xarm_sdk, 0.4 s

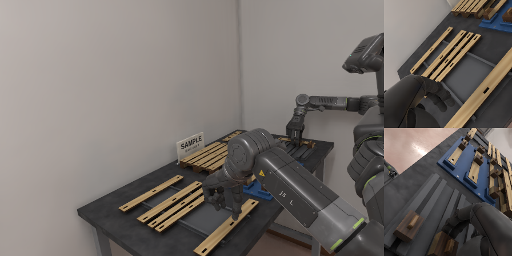R 451 -382 28, 0 0 -100, 0 100 0, 44, tips 15 17 124, 24 76 126, 7 76 126, -10 41 66, -21 39 60. L 335 452 129, 0 0 -100, -96 29 0, 41, tips 15 -19 125, 24 -75 126, 6 -75 126, -10 -40 66, -21 -39 60. Base. Camera 14 907 502, 65 -71 -27, -75 -66 -8
right.set_servo_cartesian([450.9, -381.6, 28.1, 179.9, 0.0, -180.0])
right.set_gripper_position(388)
right.move_thumb(14.5, 17.3, 124.1)
right.move_index(24.0, 76.1, 125.7)
right.move_middle(6.6, 76.3, 125.8)
right.move_ring(-9.8, 40.7, 65.9)
right.move_little(-21.1, 39.5, 59.8)
left.set_servo_cartesian([335.5, 451.6, 129.0, -179.9, 0.0, -106.8])
left.set_gripper_position(363)
left.move_thumb(14.8, -18.8, 124.6)
left.move_index(24.1, -74.7, 125.6)
left.move_middle(6.3, -75.0, 125.7)
left.move_ring(-9.6, -39.9, 66.4)
left.move_little(-21.0, -38.7, 59.9)
base.move(0.0, 0.0, 0.0)

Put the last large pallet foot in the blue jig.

right.set_servo_cartesian([450.8, -381.7, 28.3, 179.9, 0.0, -180.0])
right.set_gripper_position(293)
right.move_thumb(14.5, 22.3, 124.1)
right.move_index(24.0, 70.1, 124.7)
right.move_middle(6.6, 70.3, 124.8)
right.move_ring(-9.8, 40.7, 65.4)
right.move_little(-20.9, 39.5, 60.0)
left.set_servo_cartesian([335.2, 451.5, 129.1, -179.9, -0.1, -106.8])
left.set_gripper_position(366)
left.move_thumb(14.9, -18.6, 124.6)
left.move_index(24.0, -75.1, 125.6)
left.move_middle(6.3, -75.3, 125.7)
left.move_ring(-9.7, -39.9, 66.0)
left.move_little(-20.7, -38.6, 59.9)
base.move(-0.1, 0.0, 0.0)
